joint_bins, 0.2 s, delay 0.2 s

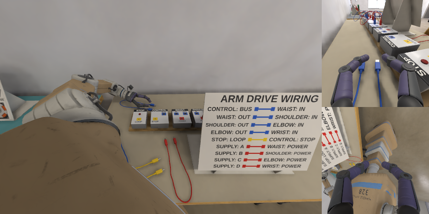R joints 145 48 -124 101 -84 58 -98, 315 -297 1094, -20 36 -91, -57 -80 -19, 28, tips 0 -23 146, 0 22 146. L joints 20 75 -51 47 -24 86 127, 347 521 875, 54 -81 -24, -82 -57 7, 29, tips 0 23 146, 0 -23 146. Torso joints 466. Base. Head 50 44. Camera 76 65 1340, 46 56 -69, 77 -64 0

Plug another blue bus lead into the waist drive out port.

128 128 128 128 128 128 128 57 128 128 128 128 128 128 128 120 124 120 133 129 127 59 128 128 128 128 128 128 128 128 128 128 128 128
